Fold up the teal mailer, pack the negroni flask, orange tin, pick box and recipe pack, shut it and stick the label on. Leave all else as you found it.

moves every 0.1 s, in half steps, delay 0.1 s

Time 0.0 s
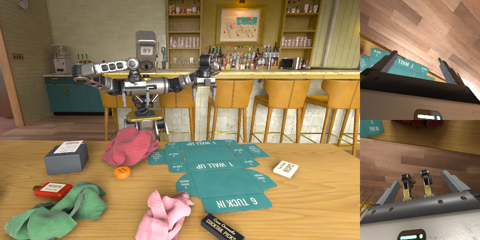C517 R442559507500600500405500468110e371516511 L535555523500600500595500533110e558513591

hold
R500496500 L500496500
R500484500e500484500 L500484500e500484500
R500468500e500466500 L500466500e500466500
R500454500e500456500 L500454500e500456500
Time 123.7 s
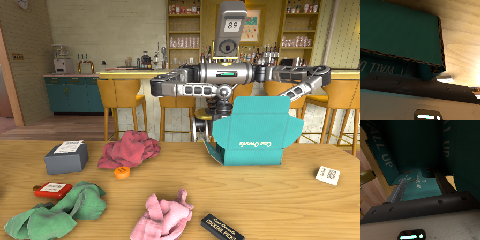C517 R546586444501600499506499400075e479529469 L602601441499587450600502501018e665519481

L512520498
L506510498496496494500
L502502498
L498496500494496496495
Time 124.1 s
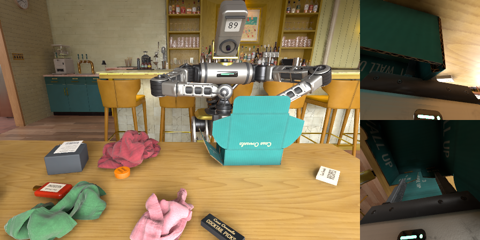C517 R546586444500600499506499400075e479529469 L602600441499587451600501501018e664518481

L498496500
L494498498496500498495
hold
L494500498
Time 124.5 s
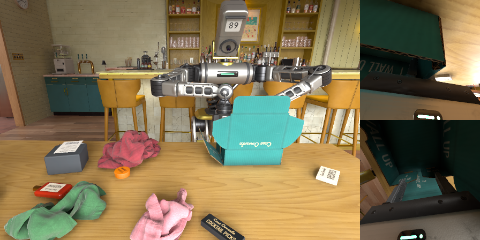C517 R546586444500600499506499400076e479529469 L602600441502587450600500503013e664518480

L494508498
L494514498496500500497
L496520498498500500505
L496528498
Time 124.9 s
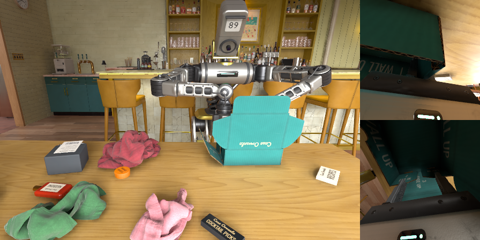C517 R547586444500600499506499400076e479529469 L603600441502587450600500503011e664518480

L496534498498502500505
L496540498
L496542498
hold
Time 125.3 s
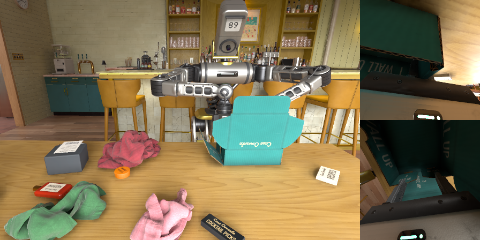C517 R547586444500600499506499400076e479529469 L603600441502586449600500503010e664519481

hold
L500504496502500500500
hold
L498504494500500500505
hold
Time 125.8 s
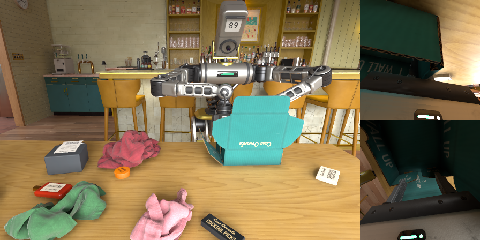C517 R546586444500600499506499400075e479529469 L603600441502587450600500503009e665519481

L500502498500500500500
hold
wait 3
L500502498500500500510
L500502498500500500508
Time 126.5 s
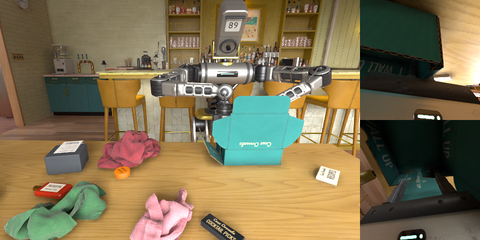C517 R546586444500600499506499400075e479529469 L603600441502587450600500503010e665519481

hold
hold
L500506498
L500512498498500498500
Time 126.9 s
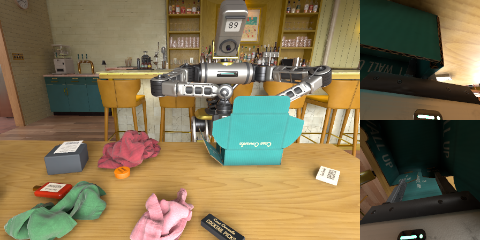C517 R547586444500600499506499400075e479529469 L603600441501587450600500503017e665519481

L504510498
L508500500
L510500500
L510508498
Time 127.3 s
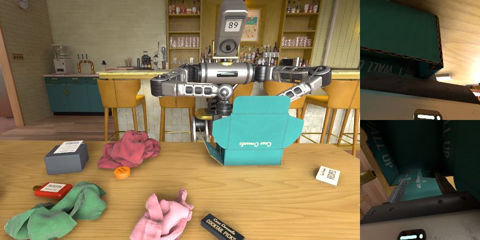C517 R546586444500600499506499400075e479529469 L604600441502586450600499503017e665519481

L508518496
L508526496
L508534494
L508542494
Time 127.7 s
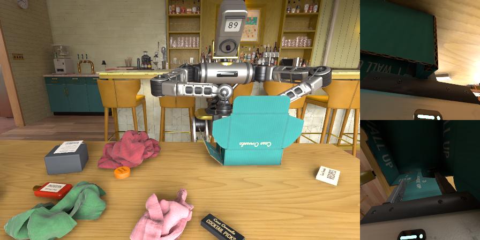C517 R547586444500600499506499400075e479529469 L604600441501586449600500503017e666520482

L508546492
L510546492
hold
hold
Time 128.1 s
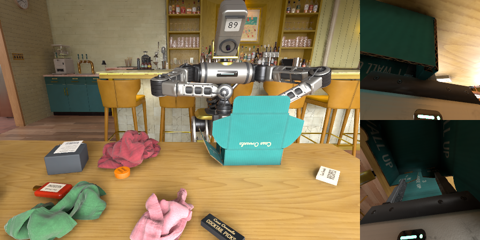C517 R546586444501600499506499400075e479529469 L604601441501587451600501502017e666520482

hold
hold
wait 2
R498498506502506502500 L510540488
R494468508502514500503
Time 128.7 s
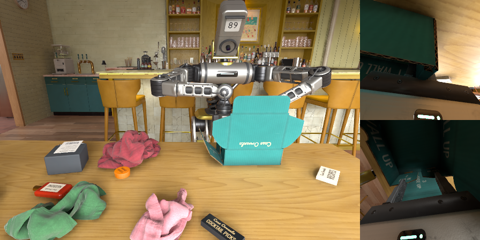C517 R546585444500600499506499400076e479529469 L604601442500588452600501502017e666520482

R488442500494530492500 L508538490
R478436498490546488492
R468442497488554486500 L506536490494500498500
R464450495490554482486
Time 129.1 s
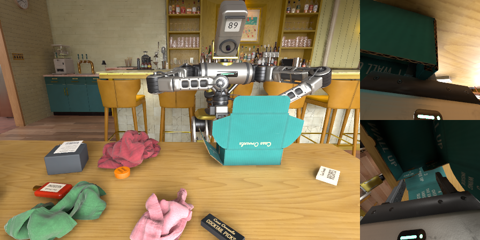C517 R542574446505600494480495402070e470524473 L603601442500588452600501502017e666520482

R456468491494552478500 L506534490
R450486489497552474500 L506532490
R444500487499552472500 L504532490494498496500
R442506485501550470496
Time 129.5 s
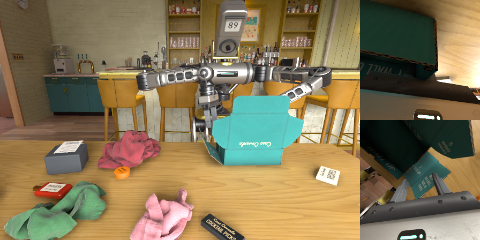C517 R532567445518597484442498418062e456525485 L603601442500588452600501501017e666520482

R440508483501548470500 L502530492
R438508483501548468500
R438506483501548468500 L502530492496498496500
R438506483501548468500 L500528492
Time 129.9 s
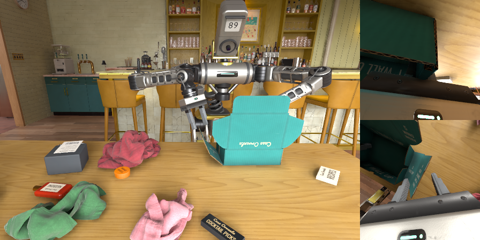C517 R519568442533591475418515445058e444525503 L603601442500588453600501501017e666520482

R442512483501548468500
R446524483501548468496 L498526492
R462552489503544466500 L500526492496498498500
R480576496505540464500 L498524494496498498497
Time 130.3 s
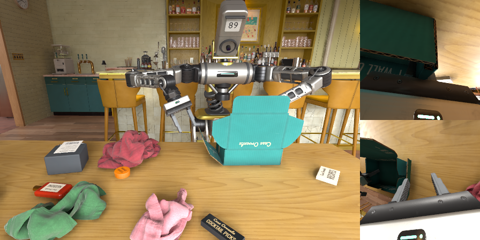C517 R508570439542583463410533473054e439524515 L603601442500588453600501501017e666520482

R492580500505532466500
R496568500505524472500 L498522494496496496500
R496542498504514484500
hold
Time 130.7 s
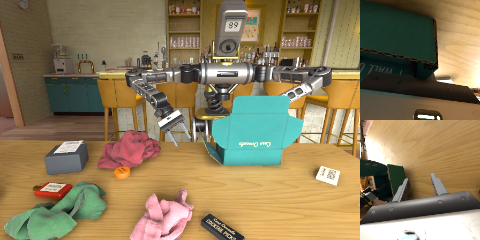C517 R505585440551573455417556496054e437524521 L603601442500589454600501501014e665520481

hold
hold
R502502498500500500500
hold
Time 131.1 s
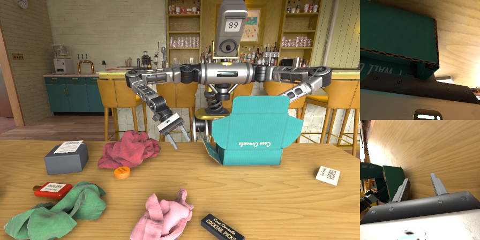C517 R505587439552572454418558498054e437525521 L602601441500589453600500501014e665520481

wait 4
R500504496
hold
hold
L502522494496498498500
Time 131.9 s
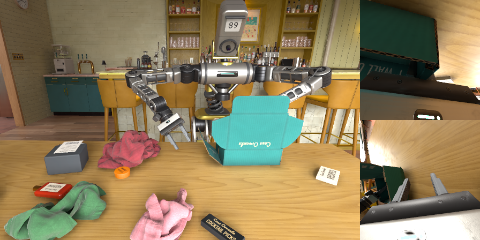C517 R505587439552572454418558498054e438525521 L602601441500589453600500501014e665520481

Le488508492
L502522494
hold
R506502498
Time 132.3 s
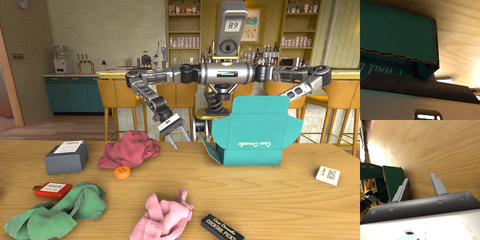C517 R505587439552572454418558498054e438525521 L602601441500589454600501501014e665519481

R530496497
R560488499
R574476498e511512462
R578468498e513508456
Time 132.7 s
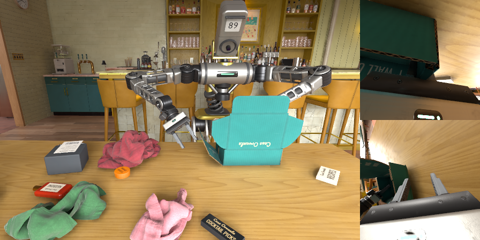C517 R515584439552572454418558498054e439527515 L602601441500589454600501501014e665519481

R580468498e517514452
R582478500
R584492500
R586506500
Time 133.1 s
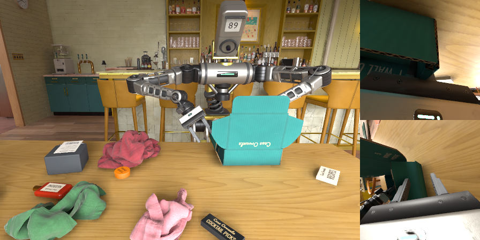C517 R531579440552572454418558498054e442530507 L602601441500589454600500501014e665519481

R580520500500500502500
R568528499500500508500
R546530499500500520500
R530526499501498532500
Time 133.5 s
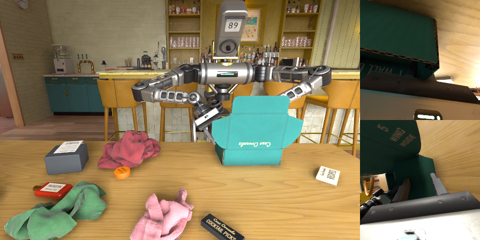C517 R546583440548574453416554498054e452539494 L602601441500589454600500501014e665519481

R516524500501498538500
R508522500501500538500
R504522498501500538500e555496451
R502522498501500540500e557494453
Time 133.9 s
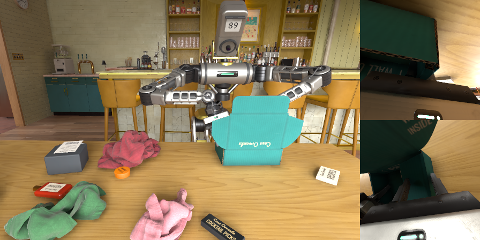C517 R550587440524585453403526498054e466541480 L602601441500589454600500501014e665519481

R500522498501500540500e557498459
R496524498501500536492e551498467
R490524498501500528500
R490524498500498516484
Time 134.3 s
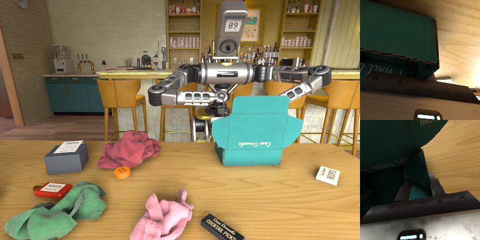C517 R549590440503588453400502499046e475540474 L602601441500589454600500501014e665519481

R486522496
R492524500502498500490
R490528500502500498490
R494534500504500496490
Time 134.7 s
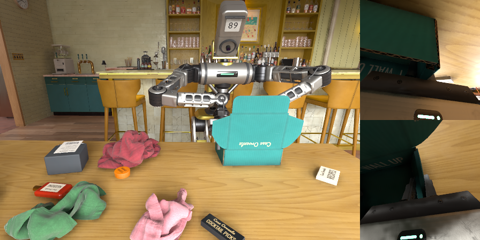C517 R546593440500587452400498498023e475540474 L602601441500588453600501501014e665519481

R492544500
R492554500504500500490
R492556502506500502500
hold
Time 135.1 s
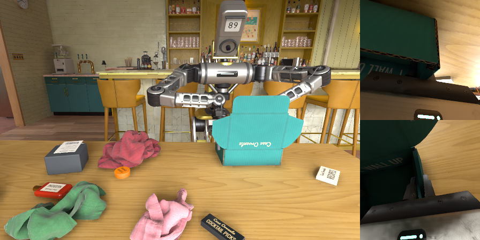C517 R546593440503586450400502497018e473541476 L602601441500588453600500501014e664519481

hold
R494540500
R494524500
R494512500
R494504500
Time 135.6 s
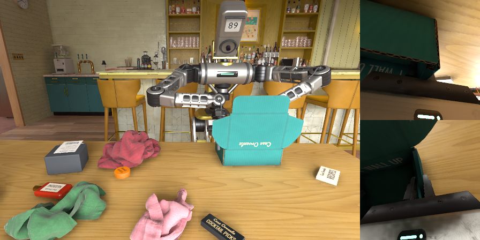C517 R546593440503587450400502498018e473541476 L602601441500589454600501501014e665519481

R496502500
hold
hold
R498504500502500504490
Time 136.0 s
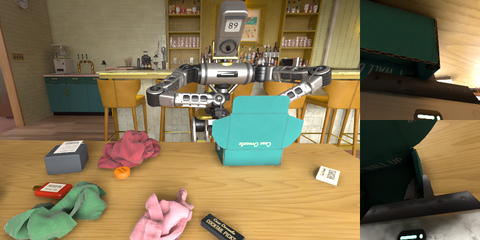C517 R545593440503588452400502498015e473541476 L602601441500589454600501501014e665519481

hold
R500504500502500504494
hold
hold
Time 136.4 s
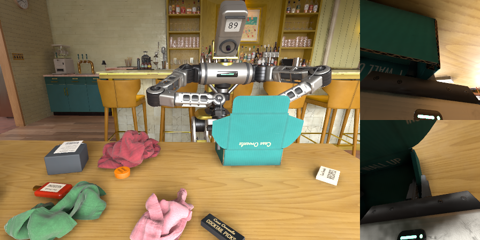C517 R545593440501588453400500498009e473541475 L602601441500589454600501501014e665519481

R500502498500500500500
hold
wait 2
R500502498500500500509
hold
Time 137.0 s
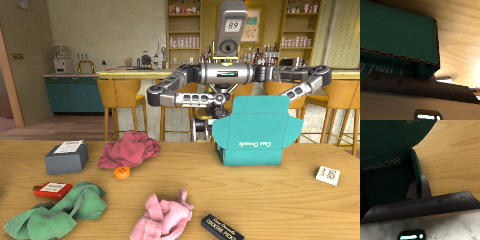C517 R545593440501588453400500498009e473541475 L602601441500589454600500501014e665519481

hold
R500514498502500500500
R502528500
R502536500
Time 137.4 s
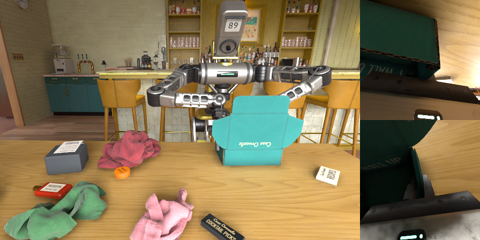C517 R545595440501588453400500498018e473542475 L602601441500589454600500501014e665519481

R500536498500500500500
R498526498
hold
hold
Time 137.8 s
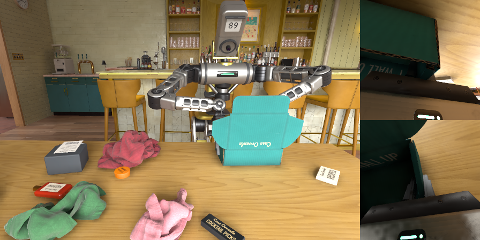C517 R546599440502588453400501498018e474544476 L602601441500589454600500501014e665519481

hold
R496506498502500502490
hold
hold
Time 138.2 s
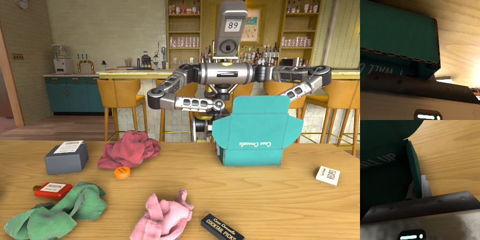C517 R545599440501588453400500498009e473544476 L602601441500589454600500501014e665519481

hold
R502506500500500500508
hold
hold
hold
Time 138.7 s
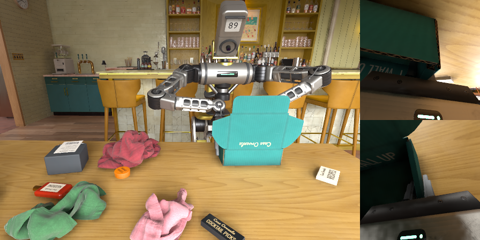C517 R545600440501588453400500498017e473544476 L602601441500589454600500501014e665519481

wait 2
R492500496498500500500
R484500496494500498500
R482508496
R482516496
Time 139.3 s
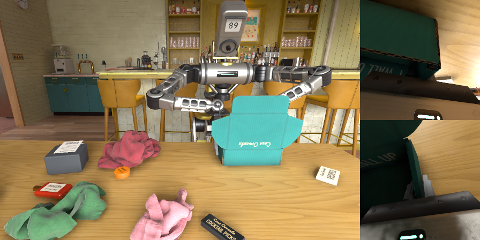C517 R544600440503587450400502497018e471544478 L602601441500588453600500501014e664519480

R486526494
R486534494500502504500
R486542492
R484550492
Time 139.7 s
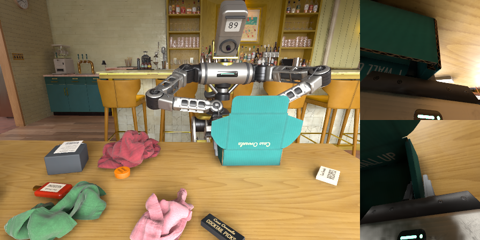C517 R544600440504587450400503497018e471545478 L602601441501588453600500501014e664519480

hold
R484548490
hold
hold
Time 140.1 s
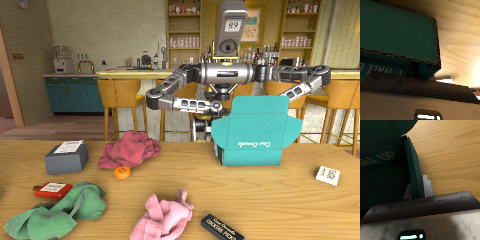C517 R544601440504588452400503497018e471545478 L602601441500588453600500501014e664519480

R480546488
R478544488
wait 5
R484536488
R490528490e504504500
R496518492
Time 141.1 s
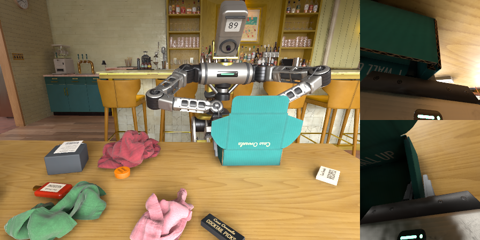C517 R544601440504588452400503497018e471545478 L602601441501589453600500502014e664519480

R500510492
R504502494
R508496494494502504495
R510498496
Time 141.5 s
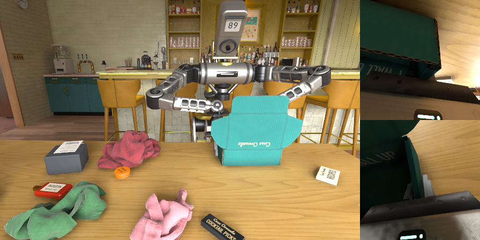C517 R544600440503588452400502497017e472544477 L602601441501589454600500502014e664519480

R504502496496502502495
hold
R506502498498500500497
R506502498498500500497
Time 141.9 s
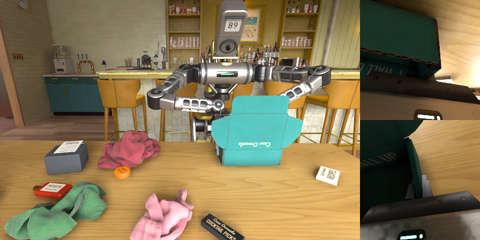C517 R544600440501587451400500498011e473544477 L602601441501589454600500502014e664519480

R508502498498498500497
hold
R508504500498500498497
R508510500
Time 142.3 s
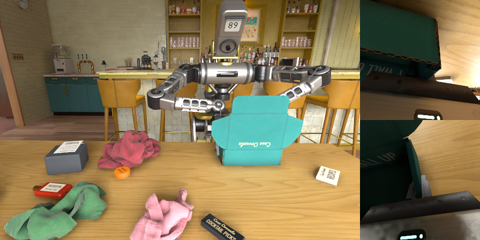C517 R544600440501587451400500498009e473544477 L602601441501589454600500502014e664519480

R508516500
R506524500
R506532500
R504538500
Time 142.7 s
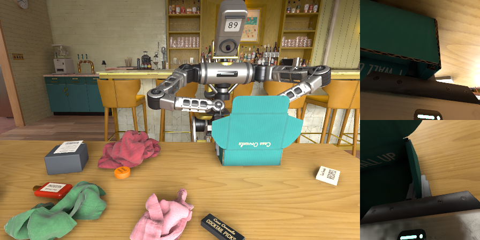C517 R544600440501587451400500498009e473545477 L602601441501588453600500502014e664519480

R504544500
R504546500
R504546500500498498505
hold
